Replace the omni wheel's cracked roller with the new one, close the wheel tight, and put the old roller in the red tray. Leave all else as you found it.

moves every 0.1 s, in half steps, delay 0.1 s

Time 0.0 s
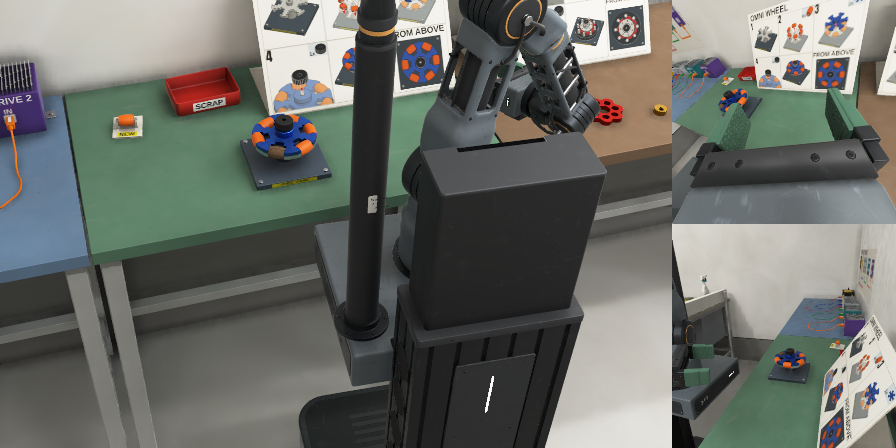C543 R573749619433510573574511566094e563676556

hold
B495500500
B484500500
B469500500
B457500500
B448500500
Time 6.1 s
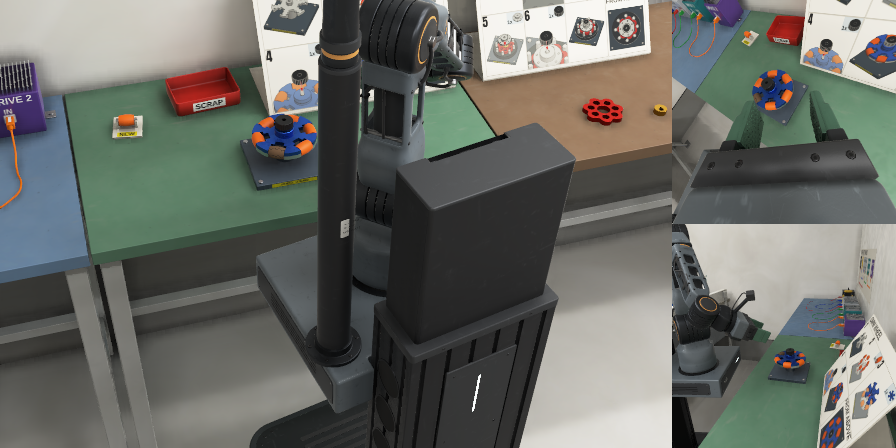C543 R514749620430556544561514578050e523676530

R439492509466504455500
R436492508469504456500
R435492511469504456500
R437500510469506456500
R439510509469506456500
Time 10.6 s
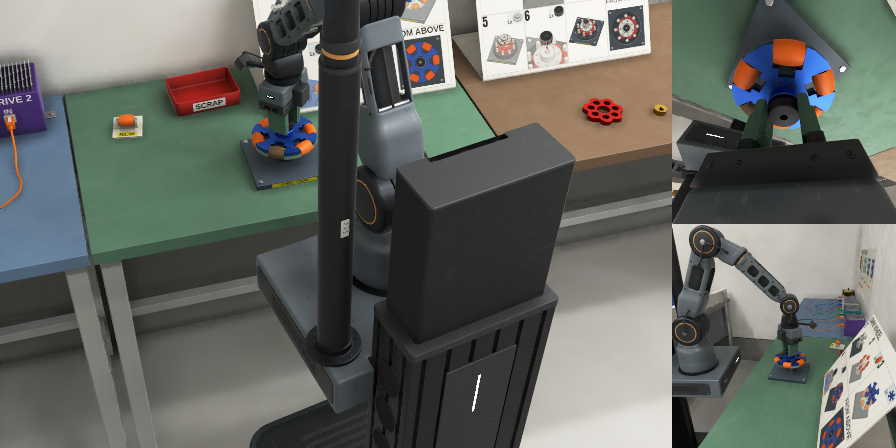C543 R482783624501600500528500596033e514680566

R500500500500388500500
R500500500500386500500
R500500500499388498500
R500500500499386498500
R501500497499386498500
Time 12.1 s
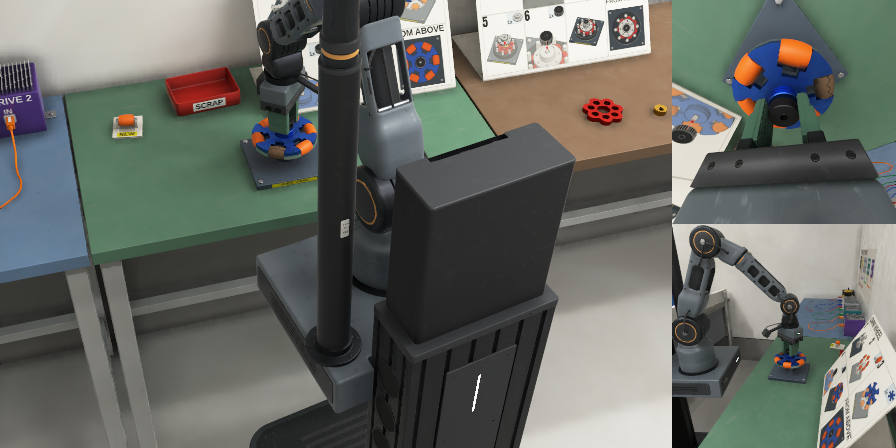C543 R482783624501600499484500401033e514680566

R504500500500386500500
R504500500500388500500
R503500501500386500500
R503500501500386500500
R503500501500388500500
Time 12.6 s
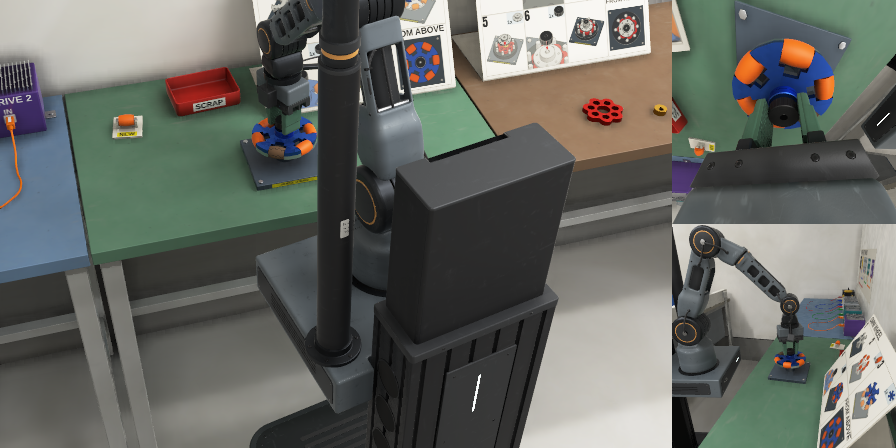C543 R482783624501600499580499440033e514680566

R503500501500388500500
R503500501500392500500
R503500501500420500500
R503500501500454500510
R501500502500478500508
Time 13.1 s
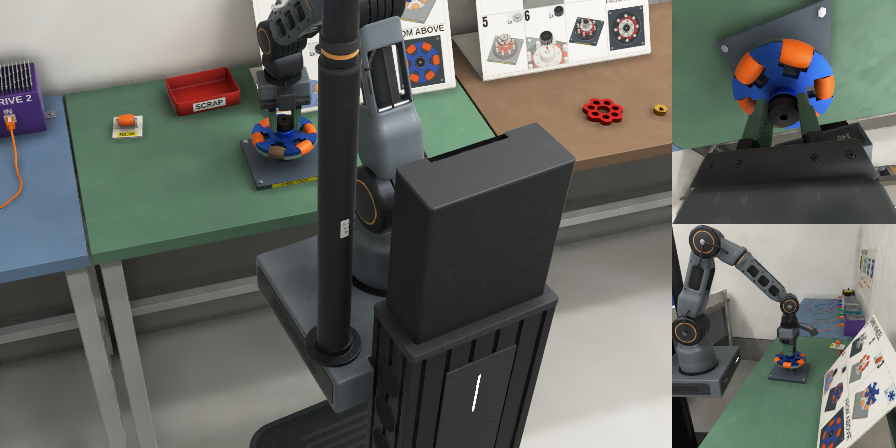C543 R482783624501600500597499526033e514680565

hold
hold
hold
hold
hold
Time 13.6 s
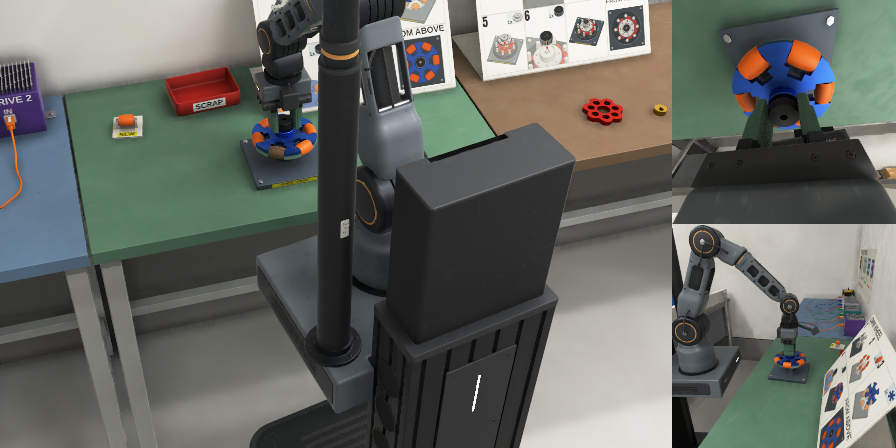C543 R482783624501600500595499532040e514680565

R500500500
R500500500500504500500
R500500500500526500500
R500498500500554500500
R500498500500584500500
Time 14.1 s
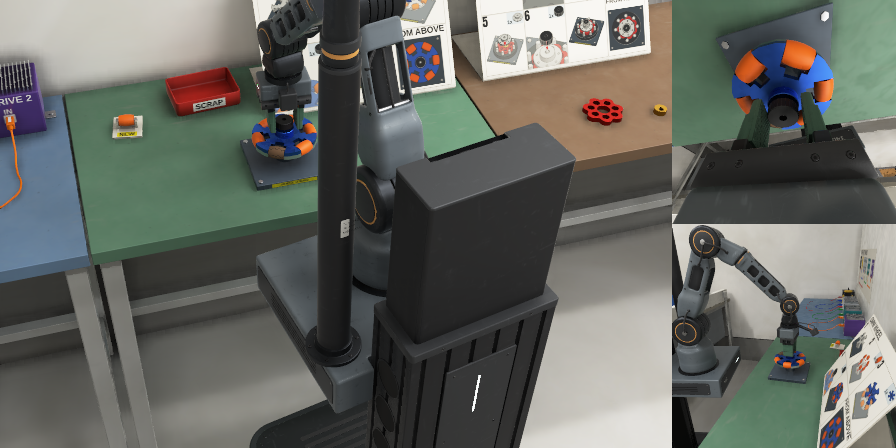C543 R482783624501600499599499511041e514680565

R500500500500606500500
R500500500500614500500
R500500500500618500500
R500500500502618499500
R500500500502616499500
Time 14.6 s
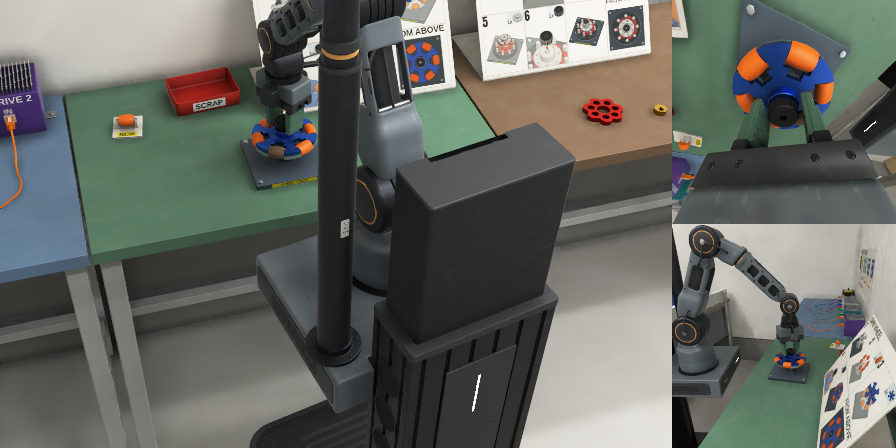C543 R482783624501600500557499418041e514680565

R500500500500614500500
R500500500500614500500
R500500500500616500500
R500500500500616500500
R500500500500614500500
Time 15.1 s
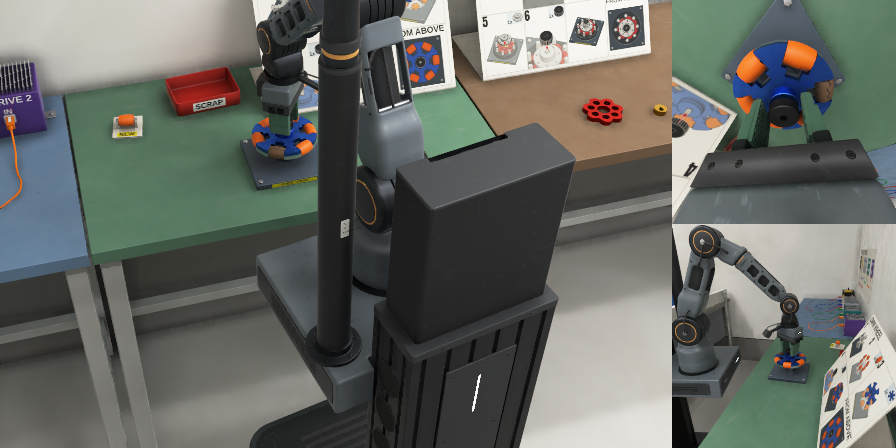C543 R482783624501600500452500412041e514680565

R500500500500616500500
R500500500500616500500
R500500500500616500500
R500500500500616500500
R500500500502616499500
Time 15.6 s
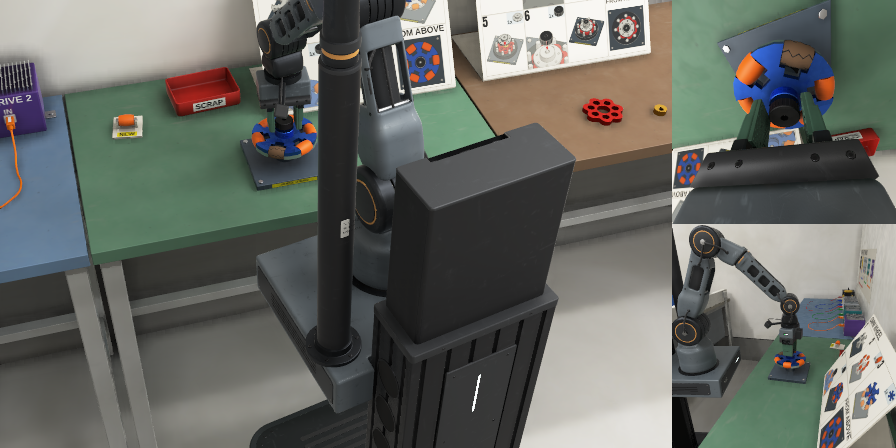C543 R482783624501600499400501504041e514680566

R500500500502616499500
R500500500501614502500
R500500500501616502500
R500500500500612500500
R500500500500594500500
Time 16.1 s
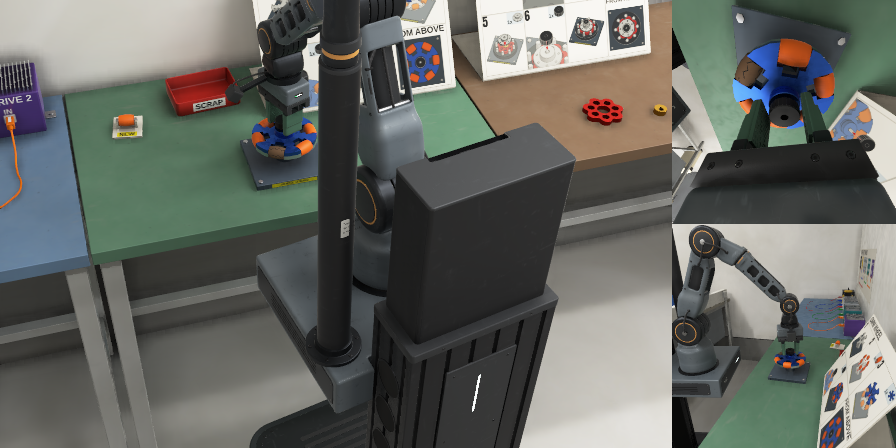C543 R482783624501600499459501591041e514680565

R500500500500568500460
R500500500500538500500
R500500500
R500500500500502500500
hold
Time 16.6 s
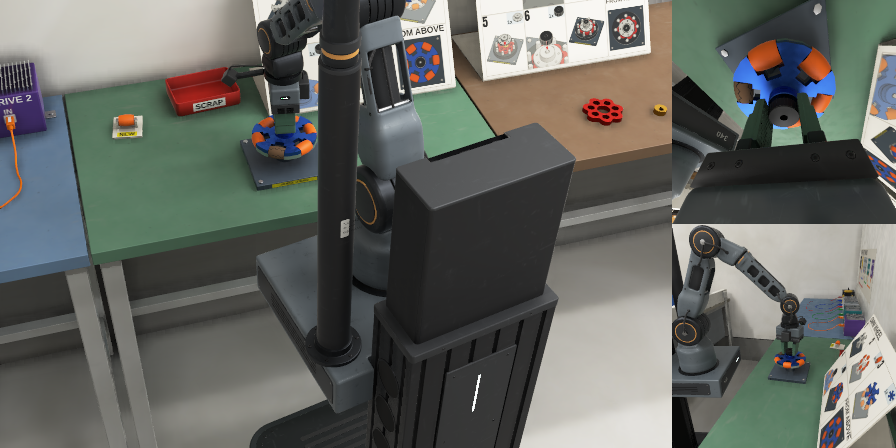C543 R482783624501600499490501600032e514680566

hold
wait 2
R500500500500472500500
R500500500500442500500
R500500500500416500500
R500500500500394500500
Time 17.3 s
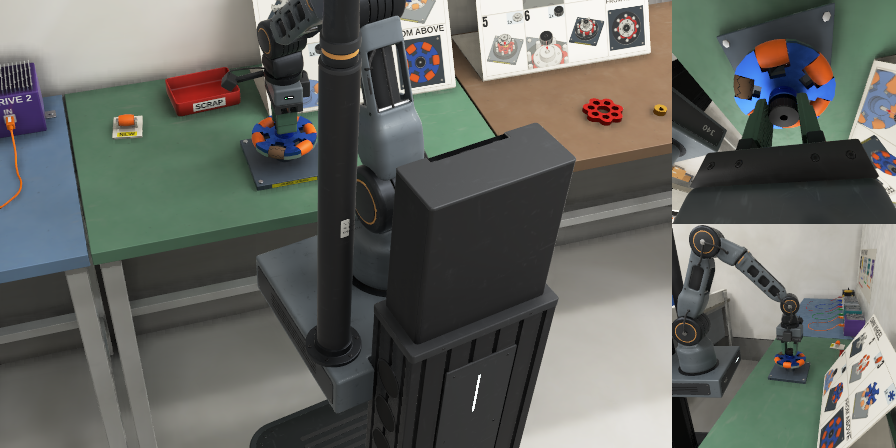C543 R482783624501600500462501592032e514680566

R502500499500386500500
R502500499500386500500
R502500499500384500500
R502500499500384500500
R502500499500384500500
